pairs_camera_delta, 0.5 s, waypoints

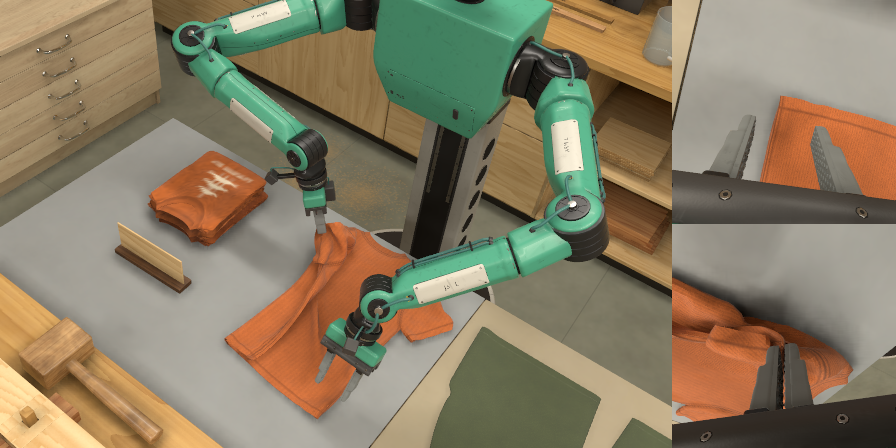R -34 6 1702, 14 79 59, -3 -60 80, 3. L -5 310 1417, -40 84 37, -80 -51 30, 50. Base. Camera 1304, 8 -69 -72

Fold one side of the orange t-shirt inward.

R: position x=-55 y=-19 z=+35 rotation rx=-6.6 ry=+6.4 rz=-7.0 grip=-3 | L: position x=+0 y=+0 z=+0 | base forward=+0 left=+0 turn_left=+0.0
